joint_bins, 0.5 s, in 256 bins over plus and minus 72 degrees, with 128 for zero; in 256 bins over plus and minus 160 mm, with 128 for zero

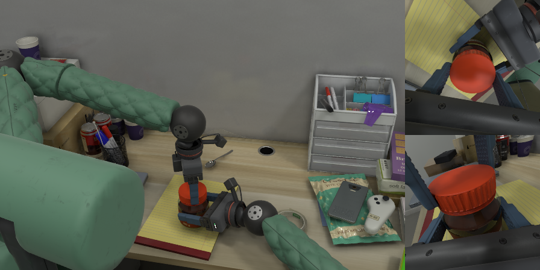R joints 66 8 -87 104 123 -30 123, 470 400 805, -48 86 -21, 87 49 0, 83. L joints -18 104 18 140 98 -80 -150, 474 393 867, 0 0 -100, -40 -92 0, 73. Torso joints 488. Camera 58 -385 1616, 42 72 -55, 85 -53 -5

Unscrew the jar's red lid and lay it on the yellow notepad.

128 128 128 128 128 127 127 170 130 129 126 128 128 129 193 147 128
